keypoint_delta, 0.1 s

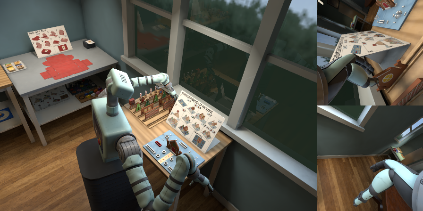R 261 1019 599, 0 100 0, 93 0 -35, 81, tips 13 -10 103, 18 89 104, 3 90 105. L 185 1138 1471, 26 94 22, -66 0 76, 21, tips 13 -23 105, 17 -56 106, 3 -56 105. Base. Camera 1297, 3 64 77, 100 -5 0

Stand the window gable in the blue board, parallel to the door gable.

R500500500 L504505499497499503503499496t500500500i500500500m500500500 B500500500
